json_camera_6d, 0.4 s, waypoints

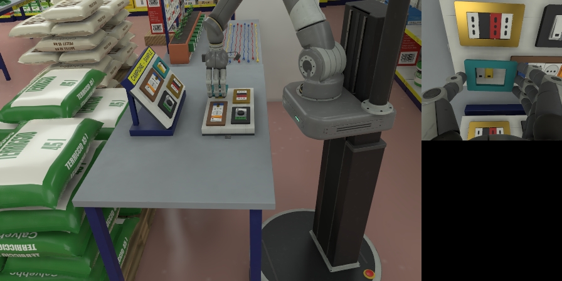R 35 -241 1612, 6 85 53, -13 53 -84, 104, tips 0 -67 176, 30 60 178, 0 61 178, -30 61 178. Base. Camera 773, -7 -83 -55
{"arm": {"position": [0.035, -0.241, 1.612], "rotation": [0.990, 0.013, -0.141, -0.126, 0.532, -0.837], "gripper": 0.104, "thumb": [0.000, -0.067, 0.176], "index": [0.030, 0.060, 0.178], "middle": [0.000, 0.061, 0.178], "ring": [-0.030, 0.061, 0.178]}, "base": [0.000, 0.000, 0.000]}

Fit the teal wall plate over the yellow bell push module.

{"arm": {"position": [0.041, -0.245, 1.639], "rotation": [0.993, -0.006, -0.115, -0.094, 0.543, -0.834], "gripper": 0.089, "thumb": [0.000, -0.048, 0.176], "index": [0.030, 0.051, 0.178], "middle": [0.000, 0.050, 0.178], "ring": [-0.030, 0.051, 0.178]}, "base": [0.000, 0.000, 0.000]}
